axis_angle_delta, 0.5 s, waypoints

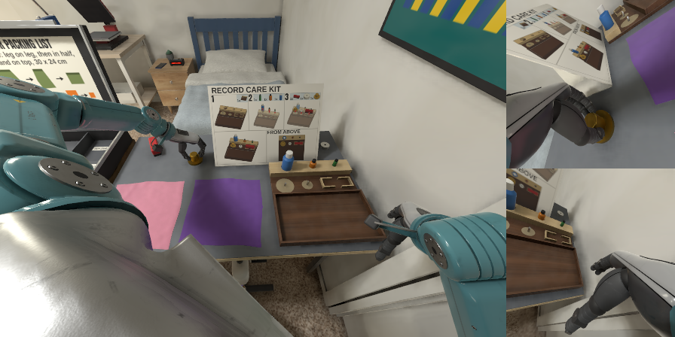R 459 -79 148, 1 0 -100, 100 0 1, 96, tips 15 -12 123, 21 106 124, 4 106 125. L 392 580 29, 0 0 -100, -94 35 0, 32, tips 15 -23 124, 21 -70 125, 4 -71 125. Base. Head 40 49. Camera 136 50 560, 51 43 -75, 64 -76 0

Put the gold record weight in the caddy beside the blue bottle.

right thumb: 0.0 0.0 0.0
left position: 0.0 0.0 0.0; gripper: 0.8; thumb: 0.2 -3.0 -0.9; index: 0.0 1.9 -0.5; middle: 0.1 1.2 -0.3
base: 0.0 0.0 0.0
head: -0.1 -0.1
